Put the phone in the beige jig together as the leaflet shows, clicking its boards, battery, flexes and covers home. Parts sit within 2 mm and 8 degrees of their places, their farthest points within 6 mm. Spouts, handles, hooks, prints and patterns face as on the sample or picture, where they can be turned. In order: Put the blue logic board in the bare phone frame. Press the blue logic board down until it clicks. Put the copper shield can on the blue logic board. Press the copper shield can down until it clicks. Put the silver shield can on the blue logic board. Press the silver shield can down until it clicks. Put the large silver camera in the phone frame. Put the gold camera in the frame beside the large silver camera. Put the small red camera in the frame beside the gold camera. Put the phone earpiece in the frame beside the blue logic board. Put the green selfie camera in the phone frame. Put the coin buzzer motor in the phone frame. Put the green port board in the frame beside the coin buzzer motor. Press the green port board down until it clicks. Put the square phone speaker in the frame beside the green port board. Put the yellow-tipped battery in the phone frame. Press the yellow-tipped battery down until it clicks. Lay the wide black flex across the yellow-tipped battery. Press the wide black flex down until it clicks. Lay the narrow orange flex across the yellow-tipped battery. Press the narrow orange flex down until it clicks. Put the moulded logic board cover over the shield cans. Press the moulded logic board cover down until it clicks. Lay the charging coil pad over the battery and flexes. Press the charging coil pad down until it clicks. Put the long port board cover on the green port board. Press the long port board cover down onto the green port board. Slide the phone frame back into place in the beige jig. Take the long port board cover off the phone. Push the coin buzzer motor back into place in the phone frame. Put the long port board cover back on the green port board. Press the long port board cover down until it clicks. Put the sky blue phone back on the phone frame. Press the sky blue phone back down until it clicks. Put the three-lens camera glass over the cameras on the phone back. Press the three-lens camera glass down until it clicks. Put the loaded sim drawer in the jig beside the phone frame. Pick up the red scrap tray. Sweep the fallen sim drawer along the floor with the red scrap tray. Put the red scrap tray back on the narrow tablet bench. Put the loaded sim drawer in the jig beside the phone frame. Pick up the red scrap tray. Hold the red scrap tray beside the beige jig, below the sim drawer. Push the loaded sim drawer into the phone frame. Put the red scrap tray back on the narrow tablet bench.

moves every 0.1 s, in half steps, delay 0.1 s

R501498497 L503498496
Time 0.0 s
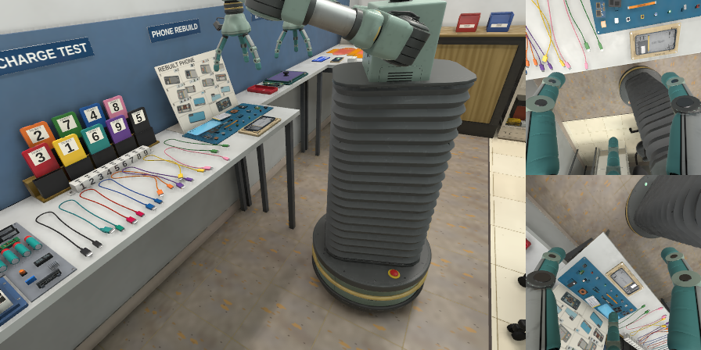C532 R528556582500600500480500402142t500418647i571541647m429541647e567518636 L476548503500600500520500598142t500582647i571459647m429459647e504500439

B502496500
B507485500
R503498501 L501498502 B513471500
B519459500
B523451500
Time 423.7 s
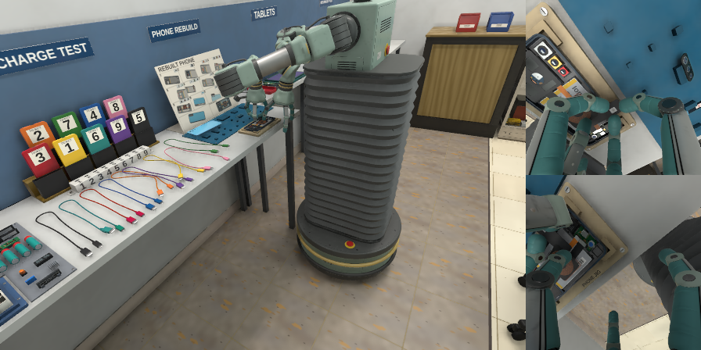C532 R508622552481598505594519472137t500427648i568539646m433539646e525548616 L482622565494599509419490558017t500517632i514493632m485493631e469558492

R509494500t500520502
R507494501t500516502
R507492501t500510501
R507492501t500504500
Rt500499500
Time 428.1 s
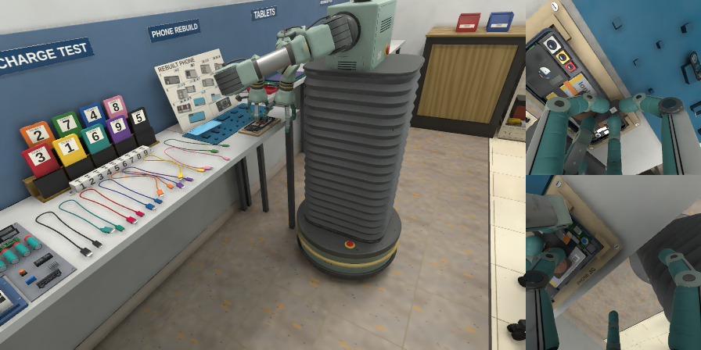C532 R510623551484599505594517472142t500419645i568539646m433539646e525548616 L483622563493600505418492557017t500518632i514493632m485494632e468558494

Rt500508503
hold
Rt500508503
R505508502t500509503
R507512501
R507514501t500509503
R507514501t500510503
R507514501
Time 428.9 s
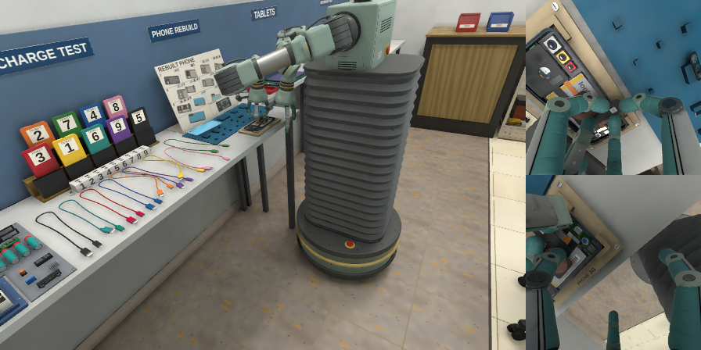C532 R510623551483598505594518472142t500419646i568539646m433539646e525548616 L483622563493600505418492557017t500518632i514493632m485494631e468558494

Rt500512503
hold
Rt500513504
Rt500514504
hold
R507514501t500515504
R507516501t500516505
R509518500
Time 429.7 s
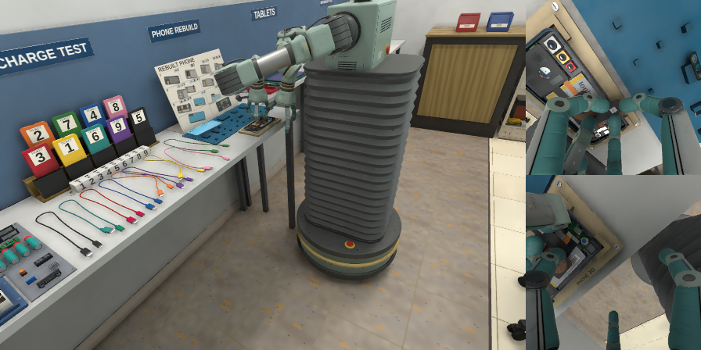C532 R511623551482598505594519472142t500419645i568539646m433539646e525549616 L483622563493600505418492557017t500518632i514493632m485494631e468558494

R509518500t500517505
Rt500518505
Rt500519505
Rt500520505
Rt500521505
hold
Rt500522505
R509518500t500522505
R509520500t500523505
R509522500t500523505
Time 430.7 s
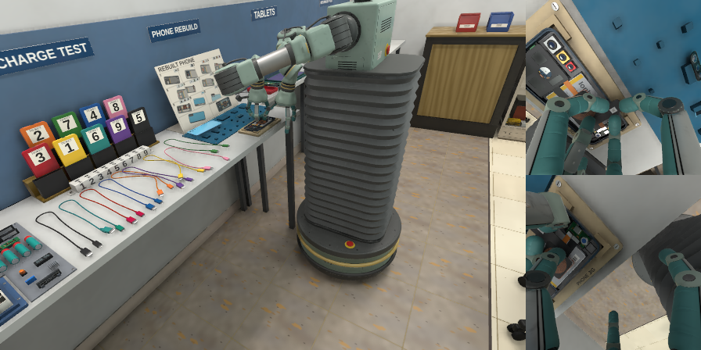C532 R510623551480598505594520471142t500419646i568539646m433539646e525549616 L483622563493600505418492557017t500518632i514493632m485494631e468558494

R512524500t500524505
Rt500525505
hold
Rt500527506
hold
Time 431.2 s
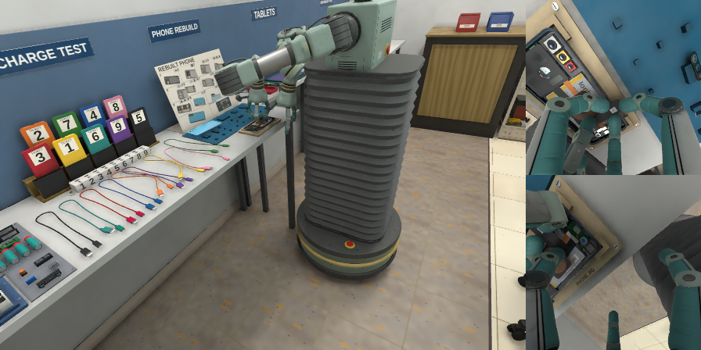C532 R511624551479598506593522471142t500418645i568539646m433539646e525549615 L483622563493600505418492557017t500518632i514493632m485494631e468558494

Rt500528506
Rt500529506
hold
R512524500t500530506
Rt500531506
R512526500
R512526500t500532505
hold
Rt500533505
